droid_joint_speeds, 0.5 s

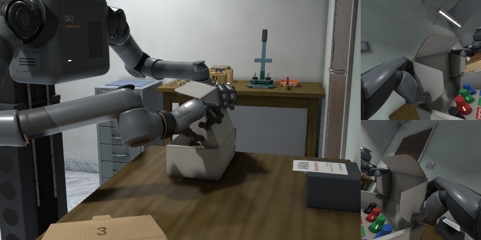R joints 4 43 -23 120 103 -23 -47, 516 -38 935, 30 74 -60, 48 42 77, 46, tips 16 14 124, 26 77 125, 6 76 125, -13 41 65. L joints -12 56 -8 124 131 -20 -67, 496 156 936, 44 -67 -60, -55 33 -77, 47, tips 17 -16 124, 27 -79 124, 6 -78 124, -13 -41 63. Torso joints 657. Base. Camera 870 -1020 1192, -39 89 -22, 92 40 -1

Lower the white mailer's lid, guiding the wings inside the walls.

[0.34, -0.20, 0.01, -0.43, 0.04, -0.12, -0.07, 0.54, 0.000, 0.000, 0.000, 0.000, 0.000, 0.000, 0.000, 0.000, 0.000, 0.000, 0.000, 0.000, 0.51, -0.08, -0.21, -0.44, -0.04, -0.13, 0.08, 0.51, 0.000, 0.004, 0.000, 0.000, 0.000, 0.000, 0.000, 0.000, 0.000, 0.000, 0.001, 0.002, -0.002, 0.000, 0.000, 0.000]
